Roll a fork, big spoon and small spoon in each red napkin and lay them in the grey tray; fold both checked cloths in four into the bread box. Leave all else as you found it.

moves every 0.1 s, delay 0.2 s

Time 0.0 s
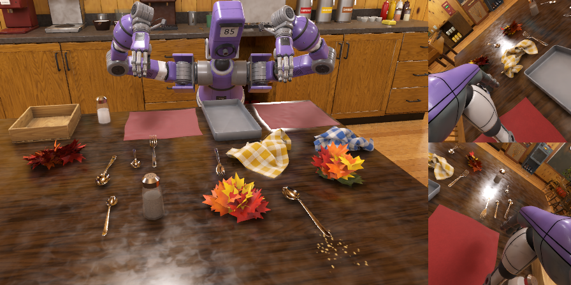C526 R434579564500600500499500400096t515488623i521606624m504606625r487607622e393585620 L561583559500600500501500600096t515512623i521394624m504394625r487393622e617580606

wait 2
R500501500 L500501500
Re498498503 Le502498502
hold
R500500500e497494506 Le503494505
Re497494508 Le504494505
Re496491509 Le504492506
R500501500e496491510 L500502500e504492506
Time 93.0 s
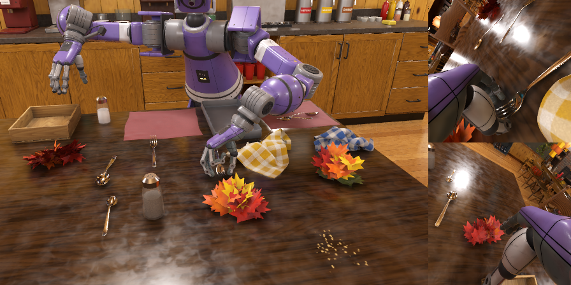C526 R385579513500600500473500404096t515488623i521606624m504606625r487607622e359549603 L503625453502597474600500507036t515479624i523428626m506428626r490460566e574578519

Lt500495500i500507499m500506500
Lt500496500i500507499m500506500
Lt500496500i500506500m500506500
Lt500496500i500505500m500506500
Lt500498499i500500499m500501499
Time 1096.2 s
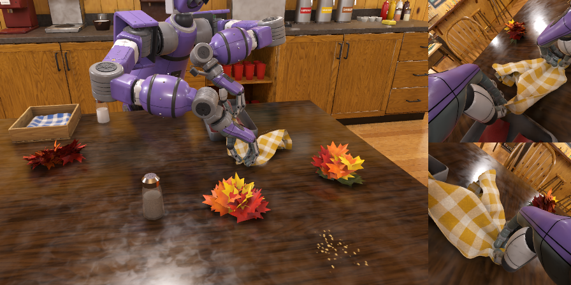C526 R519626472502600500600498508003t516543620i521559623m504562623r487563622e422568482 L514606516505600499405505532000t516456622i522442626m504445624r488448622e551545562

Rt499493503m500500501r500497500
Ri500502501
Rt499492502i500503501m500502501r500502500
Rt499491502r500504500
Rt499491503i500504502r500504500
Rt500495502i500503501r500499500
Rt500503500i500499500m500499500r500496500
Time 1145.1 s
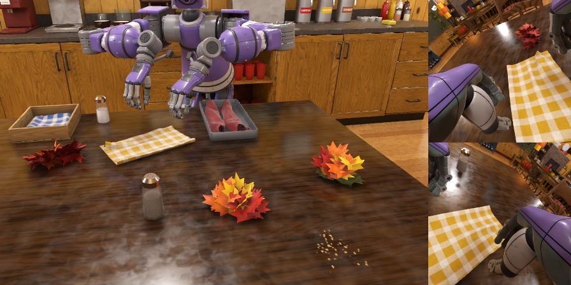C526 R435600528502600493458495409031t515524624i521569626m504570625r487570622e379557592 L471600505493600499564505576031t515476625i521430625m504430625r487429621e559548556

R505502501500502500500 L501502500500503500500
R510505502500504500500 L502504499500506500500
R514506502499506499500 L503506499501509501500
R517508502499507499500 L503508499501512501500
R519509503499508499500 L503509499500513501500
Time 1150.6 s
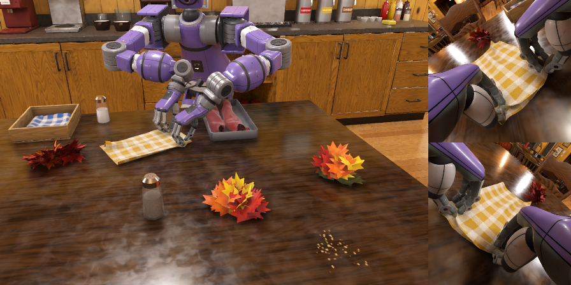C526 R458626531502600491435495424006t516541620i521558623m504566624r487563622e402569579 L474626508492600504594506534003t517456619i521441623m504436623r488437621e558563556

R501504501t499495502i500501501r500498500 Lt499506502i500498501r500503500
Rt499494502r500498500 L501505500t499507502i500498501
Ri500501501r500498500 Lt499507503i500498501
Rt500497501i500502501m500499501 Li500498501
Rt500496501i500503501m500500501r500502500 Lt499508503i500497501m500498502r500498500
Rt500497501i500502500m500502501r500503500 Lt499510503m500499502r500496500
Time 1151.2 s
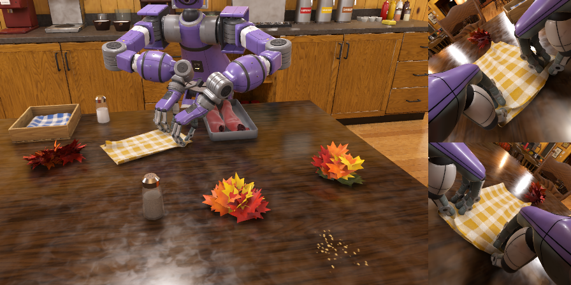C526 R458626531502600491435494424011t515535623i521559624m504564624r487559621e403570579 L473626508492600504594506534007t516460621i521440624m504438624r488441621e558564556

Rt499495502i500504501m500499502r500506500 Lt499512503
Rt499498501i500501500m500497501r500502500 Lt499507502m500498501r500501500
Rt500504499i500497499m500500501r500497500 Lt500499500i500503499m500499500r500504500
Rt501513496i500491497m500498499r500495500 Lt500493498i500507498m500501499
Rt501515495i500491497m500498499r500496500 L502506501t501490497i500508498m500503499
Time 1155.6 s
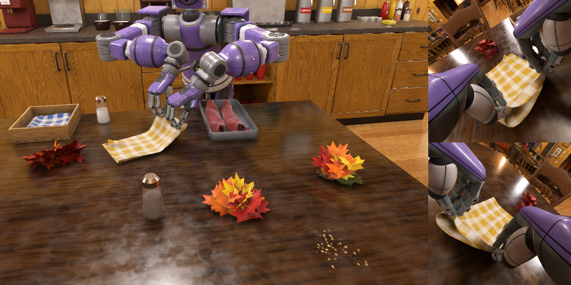C526 R453609528502600492435496424001t516542623i521557625m504558624r487553622e398560580 L469609505494600505594504534000t516457622i521442625m504442625r488447621e554556553

R493477495499499500500 L492476496500500501500e493490497
R492476495 L492474495
R492475495 L492475495
R492476495e496484502 L492476494
R492476495e497478502 L492476494
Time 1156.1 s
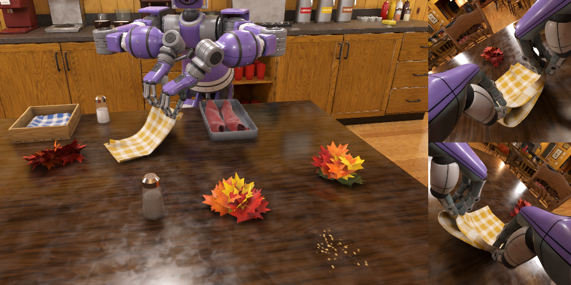C526 R450598526502600492436495423001t516542623i521557625m504558624r487553622e396554580 L465598503493600505594505534000t516457622i521442625m504442625r488447621e550551552

R492477495e496477503 L492477495
R493481495e497481503 L494481496
R496487497 L496487497
R497491498 L497491498
hold
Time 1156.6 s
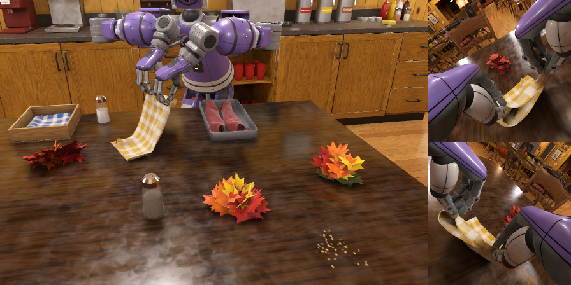C526 R446587524502600492436495424001t516542623i521557625m504558624r487553622e394545582 L462587500493600505594505534000t516457622i521442625m504442625r488447621e545546550

L499499499
L500500499
L500500500
hold
hold
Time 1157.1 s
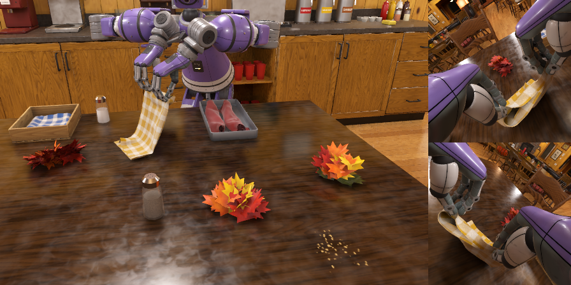C526 R445584523502600492436495424001t516542623i521557625m504558624r487553622e394543582 L461584499493600505594505534000t516457622i521442625m504442625r488447621e544545550

hold
R499497499 L499497499
R498493498 L498493498
R495487497 L495487497
R494482496 L494482496
R492478495 L492478495
R491475494 L491475494
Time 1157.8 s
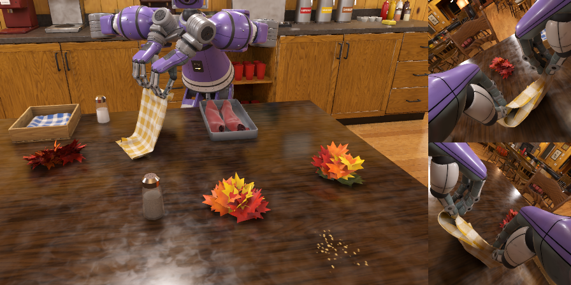C526 R444580522502600492436495424001t516542623i521557625m504558624r487553622e393542582 L459580499493600505594505534000t516457622i521442625m504442625r488447621e542544550

R491474494e499494501 L491474494e483484499
R492473495e500483504 L492472495
R494472496 L494472496
R495471497e503476505 L496472497
R497472498e503477506 L497472498
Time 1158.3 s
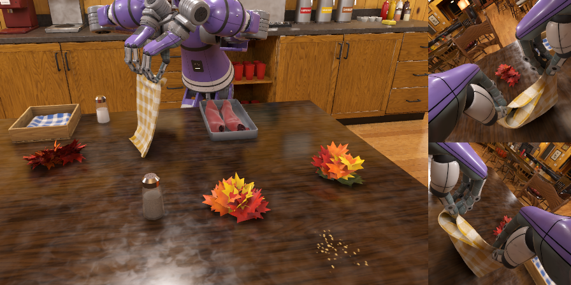C526 R439567519502600492436495424001t516542623i521557625m504558624r487553622e393536584 L455566496493600505594505534000t516457622i521442625m504442625r488447621e534537549

R498472499e504480505 L498472499
R499471503499501500500e504484504 L499472502
R501474507499501501500e505486503 L500473505
R503475510499502501500e505485504 L501474509499501501500
R505475513500502501500e506485504 L503475512499502501500
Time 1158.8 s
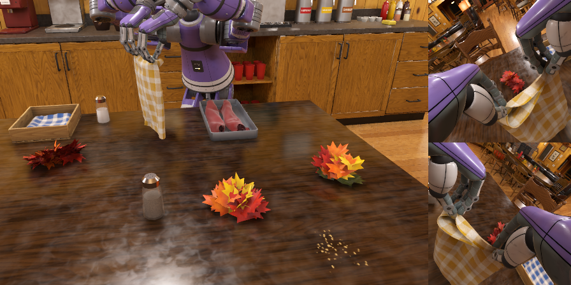C526 R438552519502600491435494424001t516542623i521557625m504558624r487553622e395525586 L454552496493600505594505534000t516457622i521442625m504442625r488447621e528530550

R505476515500502502500e505485505 L504477514499502501500
R505477516499502502500e505484506 L504477515499502502500
R505476516499502501500e505481508 L504477515500503502500
R506477515500502501500e506478511 L504477514500503501500
R505479514500502501500e507480510 L503478513499502501500
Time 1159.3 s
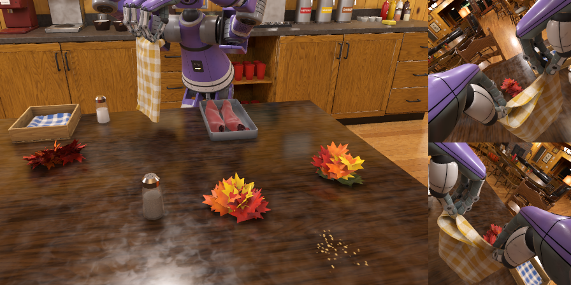C526 R441539527499599489433492427001t516542623i521557625m504558624r487553622e397517589 L455539502490599503595508531000t516457622i521442625m504442625r488447621e531524552

R504482512500502501500 L502482511
R503487508 L502487508500501501500i499512496
R502492505 L501492505
R500496503500500501500 Lt501485494
R500499501 L500499500t501484493m500505498r500501500
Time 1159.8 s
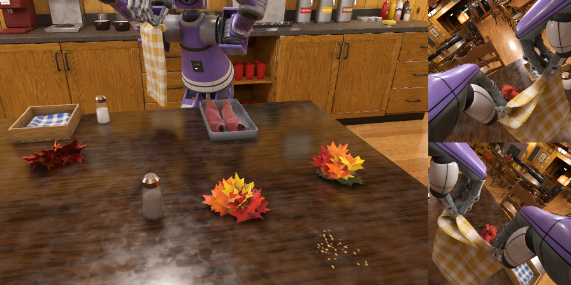C526 R443529533498599489431491429001t516542623i521557625m504558624r487553622e400509593 L457529508488599503595510528000t516457622i520442625m504443625r488447621e533520554

hold
L500500500i500512495
hold
hold
hold
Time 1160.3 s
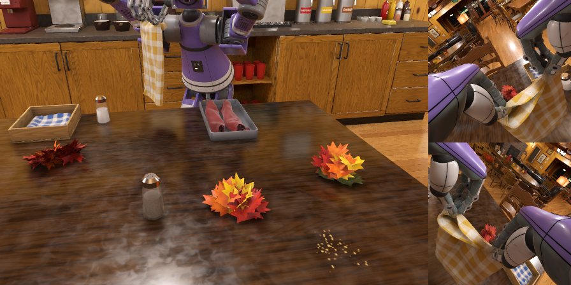C526 R443529533497599489431490429001t516542623i521557625m504558624r487553622e401508593 L457529508488599503596510528000t516457623i520443625m504443625r488448621e533520555

hold
hold
hold
hold
hold
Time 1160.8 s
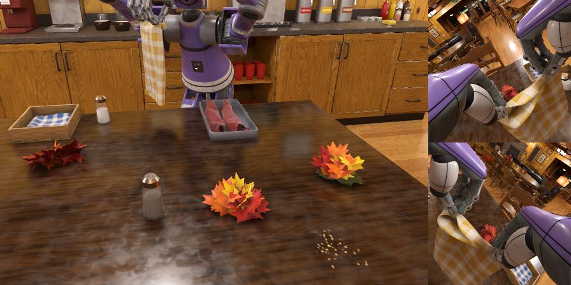C526 R443529533497599489431490428001t516542623i521557625m504558624r487553622e401508593 L457529508488599503596510528000t516457623i520443625m504443625r488448621e533520555

hold
hold
hold
hold
hold
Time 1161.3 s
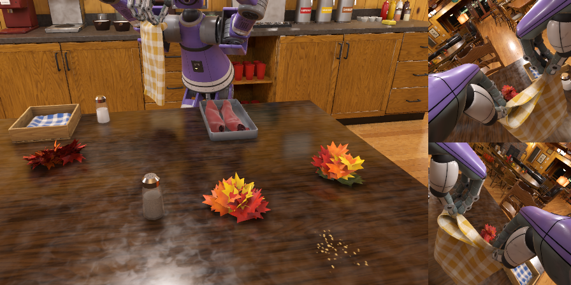C526 R443529533497599489431490428001t516542623i521557625m504558624r487553622e401508593 L457529508488599503596510528000t516457623i520443625m504443625r488448621e533520555

hold
B500499499
B502496496
B505491490
B508484484
B510478478
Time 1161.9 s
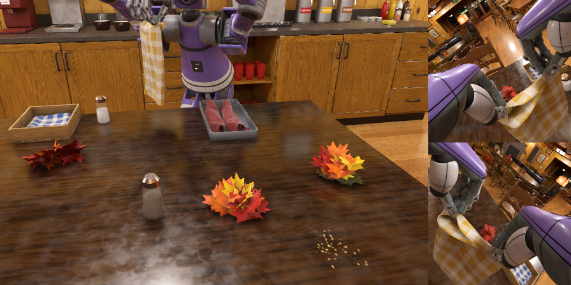C526 R441529534496599489430490429001t516542623i521557625m504558624r487553622e400508593 L455529509488599503596511527000t516457623i520443625m504443625r488448621e532520554

B512473472
B514469467
Rt502516493 B515467465
B516464463
B517462461
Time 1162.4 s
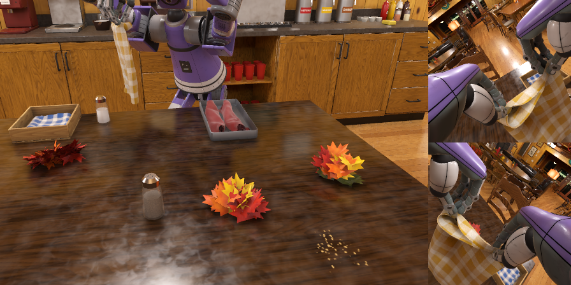C526 R415529536496599490424490436001t516542623i521557625m504558624r487553622e381508599 L426529510489599504598510518000t516457623i520443625m504443625r488448621e510520548

B517462461
B516463461
B515466465
B514469467
B512473472
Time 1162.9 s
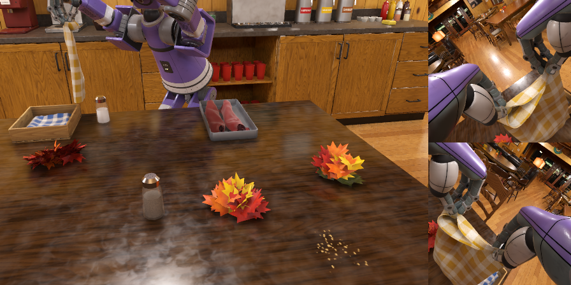C526 R376529544494599490416490447001t515542623i521557625m504558624r487553622e353508611 L384529517490599506599510504000t516457623i520443625m504443625r488448621e473520543

B510478476
B508483482
B506489488
B503495494
hold
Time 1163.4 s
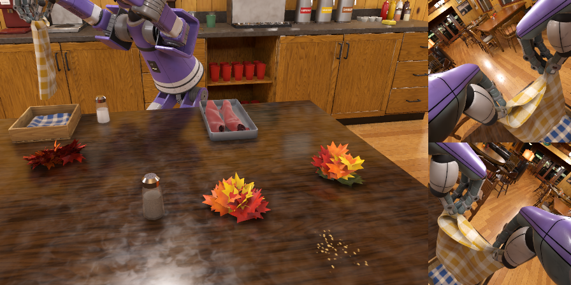C526 R353529552494599491411490455000t515542623i521557625m504558624r487553622e334508622 L358529524490599507599510495000t517457623i520443625m504443625r488448621e446520543

hold
hold
hold
hold
hold
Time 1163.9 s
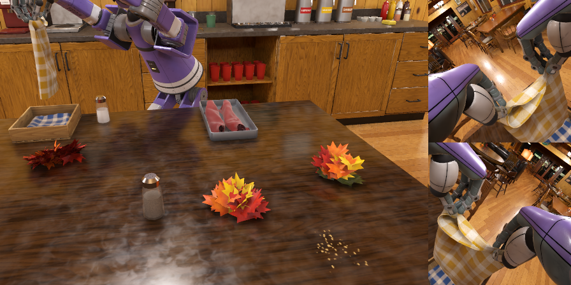C526 R352529553493599491411490456000t515542623i521557625m504558624r487553622e332508623 L357529525490599507599510494000t517457623i520442625m504443625r488448621e444520543

hold
hold
hold
hold
hold
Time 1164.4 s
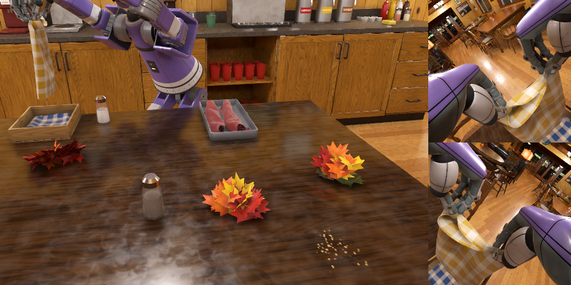C526 R352529553493599491411490456000t515542623i521557625m504558624r487553622e332508623 L357529525490599507599510494000t517457623i520443625m504443625r488448621e444520543

hold
hold
hold
hold
hold
